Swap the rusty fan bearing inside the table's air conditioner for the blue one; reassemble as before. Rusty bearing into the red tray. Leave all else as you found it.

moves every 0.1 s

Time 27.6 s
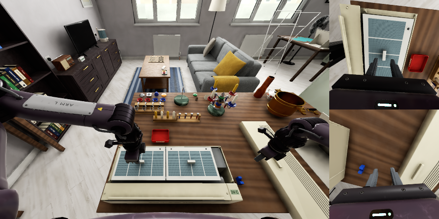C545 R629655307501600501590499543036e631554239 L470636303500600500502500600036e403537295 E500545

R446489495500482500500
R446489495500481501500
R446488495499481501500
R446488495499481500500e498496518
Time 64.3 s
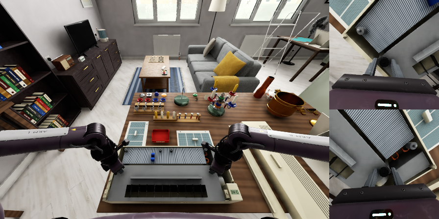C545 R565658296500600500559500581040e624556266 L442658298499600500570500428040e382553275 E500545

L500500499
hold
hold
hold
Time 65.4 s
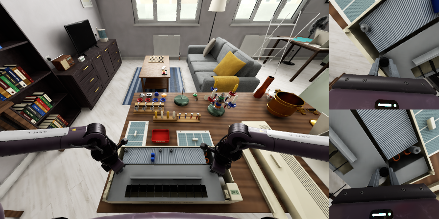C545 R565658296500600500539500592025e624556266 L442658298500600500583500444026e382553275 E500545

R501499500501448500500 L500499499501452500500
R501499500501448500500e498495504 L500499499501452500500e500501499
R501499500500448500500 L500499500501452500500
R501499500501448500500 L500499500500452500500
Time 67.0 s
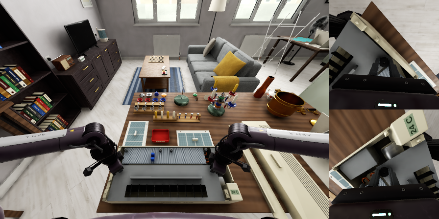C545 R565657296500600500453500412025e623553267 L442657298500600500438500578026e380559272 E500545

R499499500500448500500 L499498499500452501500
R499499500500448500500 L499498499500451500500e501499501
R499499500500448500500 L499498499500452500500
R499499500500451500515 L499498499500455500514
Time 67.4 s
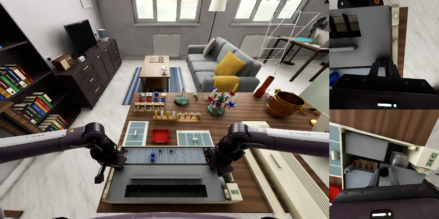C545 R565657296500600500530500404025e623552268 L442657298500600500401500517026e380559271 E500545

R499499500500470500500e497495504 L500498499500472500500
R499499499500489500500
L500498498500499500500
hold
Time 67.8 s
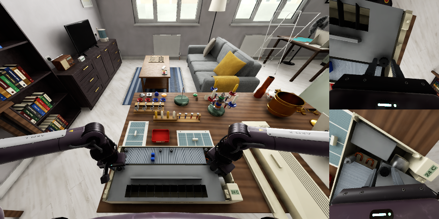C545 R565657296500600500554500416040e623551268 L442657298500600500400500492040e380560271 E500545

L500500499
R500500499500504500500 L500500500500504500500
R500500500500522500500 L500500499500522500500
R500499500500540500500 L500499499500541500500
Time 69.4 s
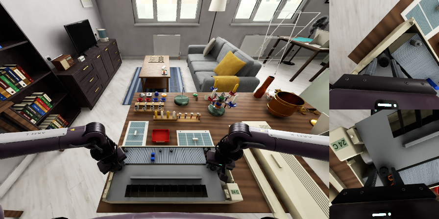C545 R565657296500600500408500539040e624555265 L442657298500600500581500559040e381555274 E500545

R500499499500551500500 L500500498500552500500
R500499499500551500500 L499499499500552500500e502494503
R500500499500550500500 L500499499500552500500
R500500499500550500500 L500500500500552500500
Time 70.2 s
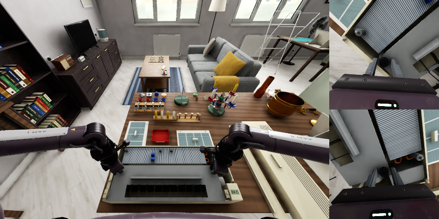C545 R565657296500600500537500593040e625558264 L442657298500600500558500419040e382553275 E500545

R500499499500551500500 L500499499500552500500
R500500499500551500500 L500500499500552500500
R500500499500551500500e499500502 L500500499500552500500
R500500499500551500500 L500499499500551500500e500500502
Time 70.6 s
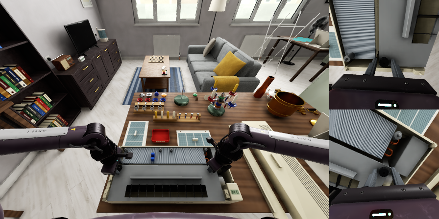C545 R565657296500600500591500541040e625559264 L442657298500600500483500401040e382551276 E500545

R499499499500551500500 L500499499500551500500
R500499499500547500500 L499500499500548500500
R500499499500529500500 L500500499500531500500
R500499499500510500500 L500499499
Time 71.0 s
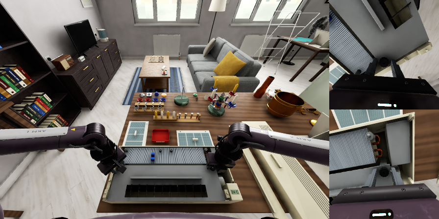C545 R565657296500600500599500487040e625560263 L442657298500600500433500426040e382551276 E500545

R500500499500502500500
R500500499500500500460 L500500499500500500460
L500500499
hold
hold
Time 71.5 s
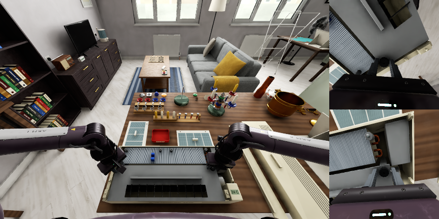C545 R565657296500600500599500487040e625560263 L442657298500600500433500426026e382551276 E500545

hold
hold
hold
hold
R500499499500479500500 L500499499500478500500
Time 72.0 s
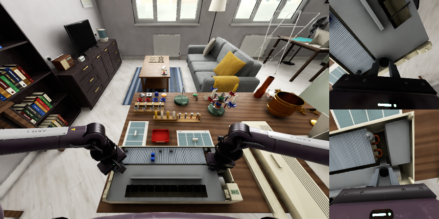C545 R565657296500600500599500487025e625560263 L442657298500600500433500426025e382551276 E500545

R500499499500457500500 L500499499500456500500
R500499499500449500500e499496503 L500499499500448500500e500503501
R500499499500449500500 L500499499500448500500
R500499499500449500500 L500499499500448500500
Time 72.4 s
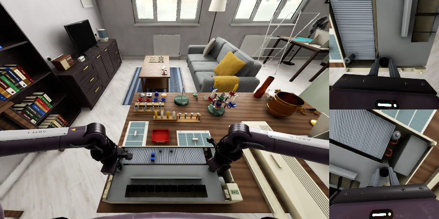C545 R565657296500600500584500554025e625559264 L442657298500600500499500400025e382553275 E500545

R500499499500449500500 L500499499500448500500
R500499499500449500500e499496503 L500499499500448500500e499502501
R500499499500449500500 L500499499500448500500
R500499499500449500500 L500499499500448500500
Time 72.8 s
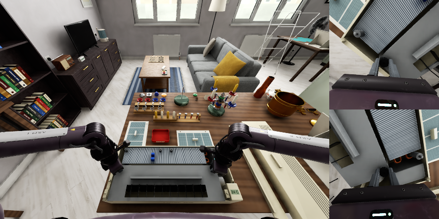C545 R565657296500600500532500595025e624558265 L442657298500600500563500422025e381555274 E500545

R500499499500449500500 L500499499500448500500
R500499500500449500500e499496503 L500499499500448500500e501502501
R500499500500449500500 L500499499500448500500
R500499500500449500500 L500499499500448500500
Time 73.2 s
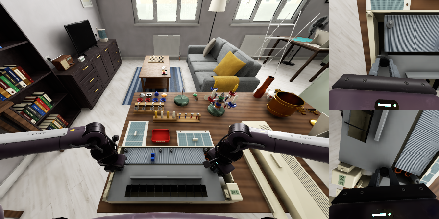C545 R565657296500600500448500585025e624557265 L442657298500600500600500499025e381556273 E500545

R500499500500449500500 L500499499500448500500
R500499500500449500500e498496504 L500499499500448500500
R500499500500449500500 L500499499500448500500e500502500
R500499500500449500500 L500499499500448500500
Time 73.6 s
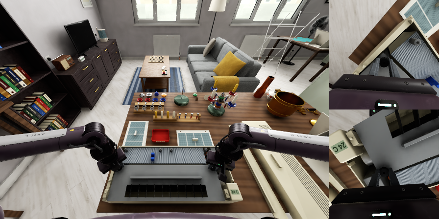C545 R565657296500600500403500524025e624555266 L442657298500600500571500571025e380558272 E500545

R500499500500449500500 L500499499500448500500
R500499500501449500500 L500499499500448500500e500502500
R500499500501449500500e499495503 L500499499500448500500
R500499500500449500500 L500499499500448500500
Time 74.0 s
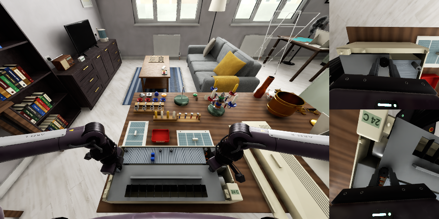C545 R565657296500600500413500450025e624554266 L442657298500600500500500600025e380559272 E500545

R500499500500449500500 L500499499500448500500
R500499500501449500500 L500499499500448500500
R499499500501449500500e498495504 L500499499500448500500e500499501
R499499500500449500500 L500499499500448500500
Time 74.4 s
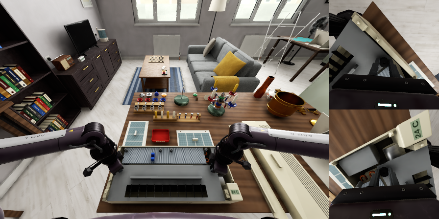C545 R565657296500600500473500404025e623553267 L442657298500600500429500571025e380560271 E500545

R499499500500449500500 L500499499500448500500
R499499500500449500500 L500499499500448500500
R499499500500453500515e497496504 L500499499500451500514
R499499499500471500500 L500499499500470500500
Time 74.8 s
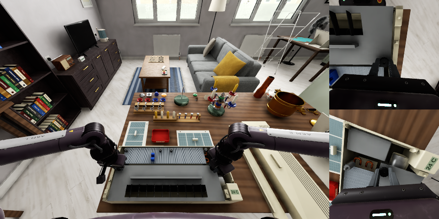C545 R565657296500600500546500411025e623552268 L442657298500600500400500501025e379562270 E500545

R500499499500489500500 L500499499500490500500
R500499499
R500499499 L500499499500500500500
hold
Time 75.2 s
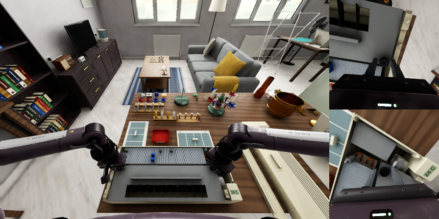C545 R565658296500600500555500416040e623552268 L442658298500600500400500492039e380562270 E500545

R500499499500504500500 L500499499500504500500
R500500499500522500500 L499499499500522500500
R500500499500541500500 L500499499500541500500
R500499499501549500500e501502500 L500500499500550500500
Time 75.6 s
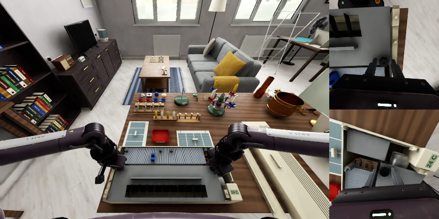C545 R565658296500600500534500406040e623553267 L442657298500600500401500515039e379562270 E500545

R500499499501551500500 L500500499500552500500e501496504
R500500499500551500500 L500499499500552500500
R500500498500551500500 L500499500500552500500
R500499498500551500500 L500500499500552500500
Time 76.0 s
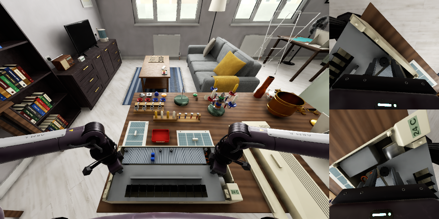C545 R565657296500600500459500409040e623554267 L442657298500600500440500580039e380560271 E500545

R500499499500551500500e500501500 L500500499500552500500e501496504
R500500499500551500500 L500499498500552500500
R500500499500551500500 L500499499501552500500
R500499499501551500500 L500500499501552500500
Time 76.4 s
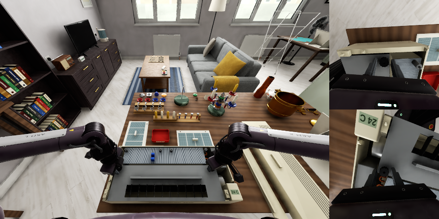C545 R565657296500600500404500473040e624555266 L442657298500600500525500597039e380559272 E500545

R500499500501551500500e500501500 L500500499500552500500e502496504
R500500499500551500500 L500499499500552500500
R500500499500551500500 L499499500500552500500
R500499499500550500500 L500500499500552500500
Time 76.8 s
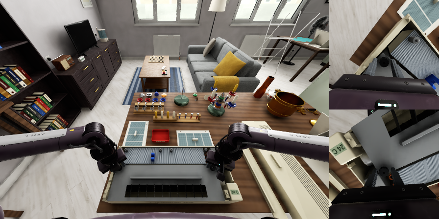C545 R565657296500600500412500548040e624556265 L442657298500600500586500550039e380557272 E500545

R500499499500550500500e500501500 L500499499500552500500e502495505
R500499499500551500500 L500499499500552500500
R500499499501551500500 L500499499500552500500
R500500499501551500500 L500500499500552500500
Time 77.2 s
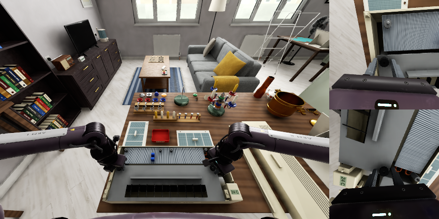C545 R565657296500600500470500595040e624558264 L442657298500600500597500474039e381556273 E500545

R500500499500551500500e499501502 L500500499500552500500e500495504
R500499499500551500500 L500499499500551500500
R499499500500551500500 L500499499500552500500
R500500499500551501500 L500500499500552500500
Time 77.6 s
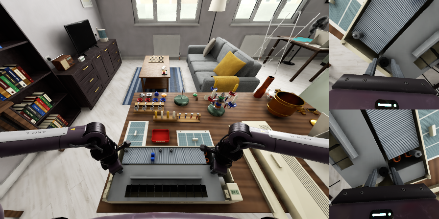C545 R565657296500600500546499589040e624558264 L442657298499600500550500413039e381554274 E500545

R500500498500551501500e500501499 L500500499500552499500e501493503
R500499499500551500500 L500499499500552500500
R500499499500551500500 L500499499500552500500
R500500499500551500500 L500500499500552500500
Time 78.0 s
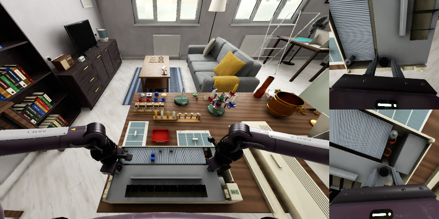C545 R565657296500600500595500532040e625560263 L442657298500600500473500404039e382552275 E500545

R500499499500547500500 L499499499500548500500
R500500499500529500500e499498503 L499499499500530500500
R500500499500510500500
hold
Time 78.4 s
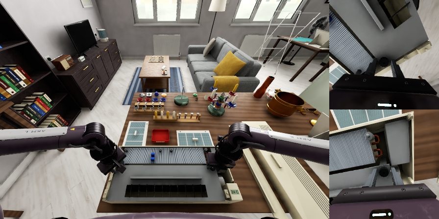C545 R565657296500600500599500487040e625559264 L442657298500600500433500426039e382551275 E500545

R500499499500500500460 L500499499500500500460
hold
hold
L500500499
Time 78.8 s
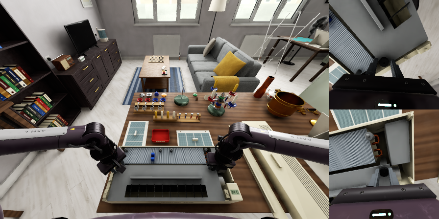C545 R565657296500600500599500487025e625559264 L442657298500600500433500426030e382551275 E500545

hold
hold
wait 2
R500499499500479500500 L500500499500478500500
R500500499500457500500 L500501499500456500500e500502502
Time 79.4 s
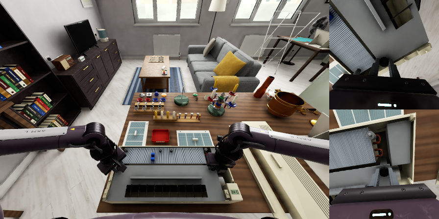C545 R565657296500600500600500491024e625559264 L442657298500600500436500423025e382552275 E500545

R500500499500449500500 L500501499500448500500
R500500499500449500500 L500501499500448500500
R500500499500449500500 L500501499500448500500
R500499499500449500500 L500501499500448500500e499504500
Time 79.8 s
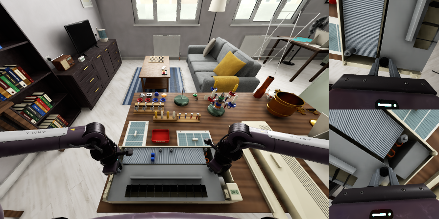C545 R565657296500600500572500569024e625559264 L442657298500600500517500402025e381554274 E500545

R500499499500449500500 L500501499500447500500
R500499500500449500500e500495503 L500501499500447500500
R500499500500449500500 L500501499500448500500
R500499500500449500500 L500501499500448500500
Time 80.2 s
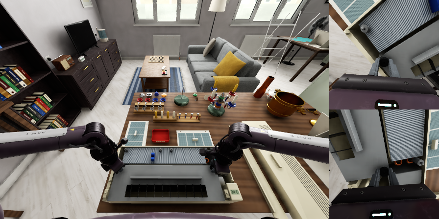C545 R565657296500600500503500600024e624558265 L442657298500600500582500443025e381555274 E500545

R500499500500449500500 L500501499500448500500e500501501
R500499500500449500500 L500501499500447500500
R500499500500449500500e500495503 L500501499500447500500
R500499500500449500500 L500500499500447500500
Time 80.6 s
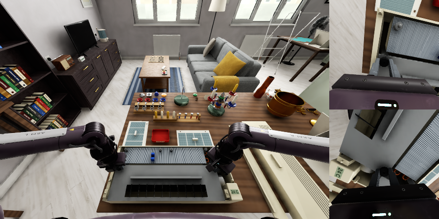C545 R565657296500600500440500580024e624556265 L442657298500600500600500509025e380556273 E500545

R500499500500449500500 L500500499500448500500
R500499500500449500500 L500500499500448500500
R500499500500449500500e500496503 L500500499500448500500
R500499500500449500500 L500500499500448500500e499501500
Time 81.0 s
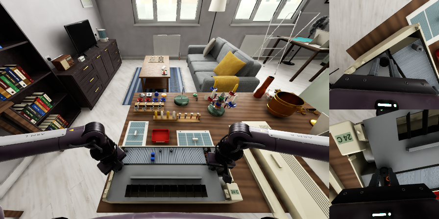C545 R565657296500600500401500515024e624555266 L442657298500600500564500577025e380558272 E500545

R500499500500449500500 L500500499500448500500
R500499500500449500500 L500500499500448500500
R500499500500449500500e498496504 L500500499500448500500
R500499500500449500500 L500500499500448500500
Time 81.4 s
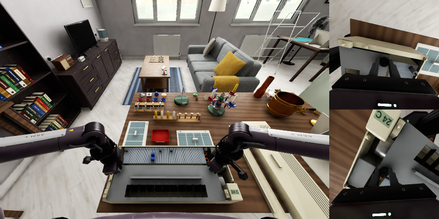C545 R565657296500600500419500442024e624554266 L442656298500600500490500600025e380559271 E500545

R500499500501449500500 L500500499500448500500e500500501
R500499500501449500500 L500500499500448500500
R500499500500449500500 L500500499500448500500
R500499500500449500500e498495506 L500500499500448500500
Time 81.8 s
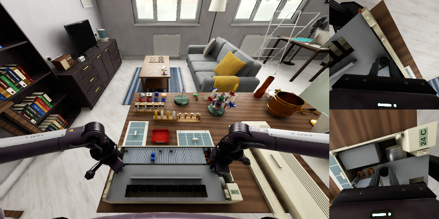C545 R565657296500600500492500400024e624553267 L442656298500600500417500555025e380560271 E500545

R500499500501449500500 L500500499500448500500
R500499500501452500516 L500500499500451500514
R500499500500470500500 L500500499500470500500
L500500499500489500500
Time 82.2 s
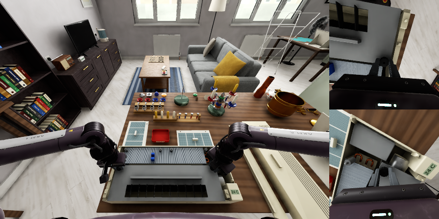C545 R565656296500600500553500415024e623551268 L442656298500600500400500493025e379562270 E500545

hold
hold
hold
R500500498500504500500 L500500499500504500500
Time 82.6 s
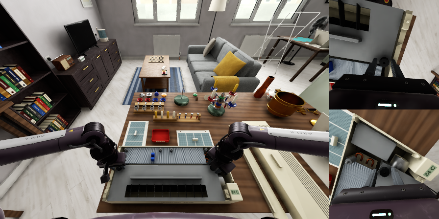C545 R565656296500600500554500416040e623551267 L442657298500600500400500492039e379562270 E500545

R500500498500521500500 L500499499500522500500e501496503
R500499498500540500500 L500499499500542500500
R500499499500549500500 L500499499500551500500
R500500499500551500500e500502501 L500500499500552500500
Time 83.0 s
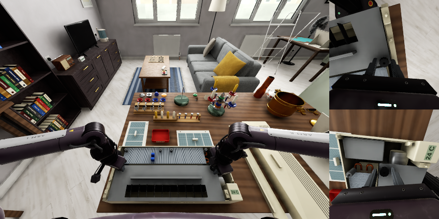C545 R565657296500600500507500400040e623553267 L442657298500600500410500543039e380561271 E500545

R500500499500551500500 L500500499500552500500e500496503
R499499499500551500500 L500499499500552500500
R500499499500551500500 L500499499500552500500
R500500499501551500500 L500500499500552500500
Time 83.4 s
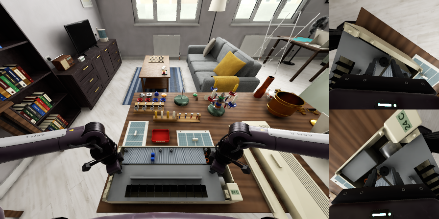C545 R565656296500600500435500424040e624554266 L442657298500600500467500594039e380560271 E500545

R500500499501551500500 L500500499500552500500e501494504
R500499499500551500500 L500499499500552500500
R500499499500551500500e498501502 L500499500500552500500
R500500499500551500500 L500500499500552500500
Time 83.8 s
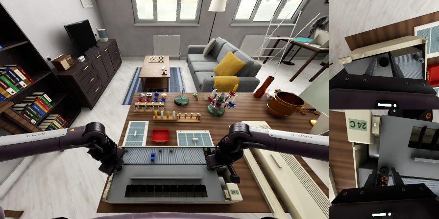C545 R565657296500600500402500482040e624555265 L442657298500600500535500594039e380558273 E500545

R500500499500551500500 L500500499500552500500
R500500499500551500500 L500499499500552500500
R500499499500551500500e500501501 L500499499500551499500
R500499499500551500500 L500500499500552499500e500494502
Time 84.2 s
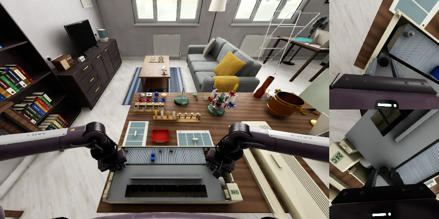C545 R565657296500600500423500564040e624556265 L442657298500600499594500533039e380557273 E500545

R500499499500551500500 L499500499501552500500
R500500499500551500500 L500499499501552500500
R500500499500551500500 L500499499500552500500
R500499499500551500500 L500499499500552500500
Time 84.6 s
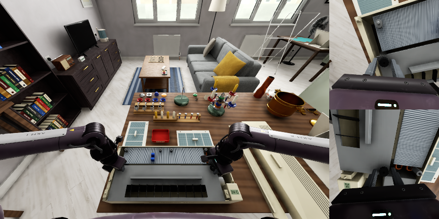C545 R565657296500600500489500599040e624558264 L442657298500600500590500456039e381556273 E500545

R500499499500551500500e499500501 L500500499500552500500e503495506
R500500499500551500500 L500500499500552500500
R500500499500551500500 L500499500500552500500
R500499499500551500500 L500499499500552500500
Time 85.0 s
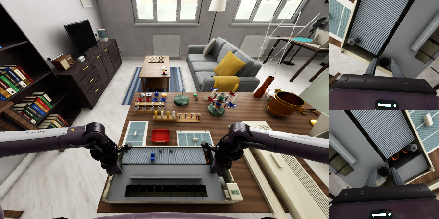C545 R565657296500600500554500584040e625559264 L442657298500600500541500409039e381554274 E500545

R500499499500551500500e499501501 L500499499500552500500e502496504
R500500499500551500500 L500500498500552500500
R500500499500551500500 L500500499500552500500
R500500499500547500500 L500499499500548500500e502495505
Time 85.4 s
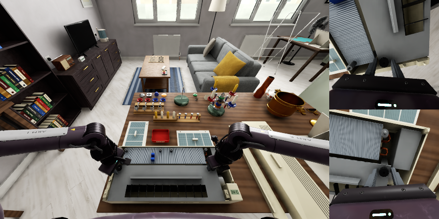C545 R565657296500600500597500522040e625560263 L442657298500600500464500407039e382553275 E500545

R500499499500529500500 L500499499500530500500
R500499499501511500500 L499499499500511500500
hold
R500499499500499500460 L500500499500499500460
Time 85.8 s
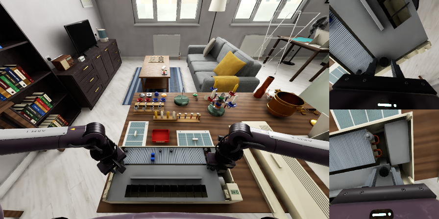C545 R565657296500600501599500486040e625560263 L442657298500600500433500426039e382551275 E500545

hold
R500500500500500500500 L500500499500500500500
hold
hold
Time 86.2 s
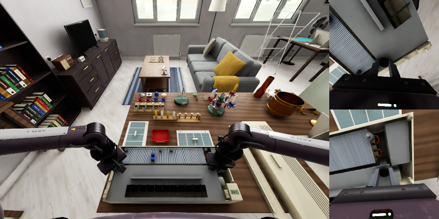C545 R565657296500600500599500487025e625560263 L442657298500600500433500426025e382551275 E500545

hold
hold
hold
R500499498500478500500 L500499499500478500500
R500499498500457500500e499496503 L500499499500456500500
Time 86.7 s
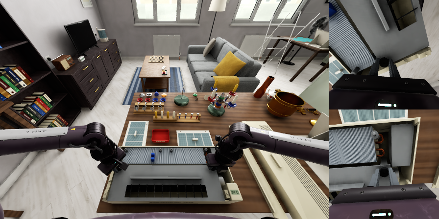C545 R565657296500600500600500509024e625560263 L442657298500600500452500412025e382552275 E500545

R500499498500450500500 L500499499500449500500
R500499499500449500500 L500499499500448500500e500503500
R500499499500449500500 L500499499500448500500
R500499499500449500500 L500499499500448500500
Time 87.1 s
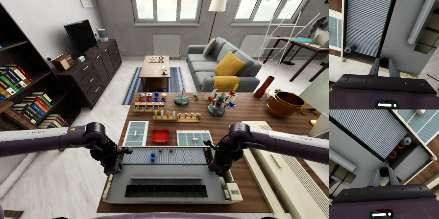C545 R565657296500600500565500576024e625559264 L443657298500600500528500404025e381554274 E500545

R500499499500449500500 L500498499500448500500e499503499
R500498499500449500500e499496503 L500498499500448500500
R501498499500449500500 L500498499500448500500
R501498499500449499500 L500498499500448500500
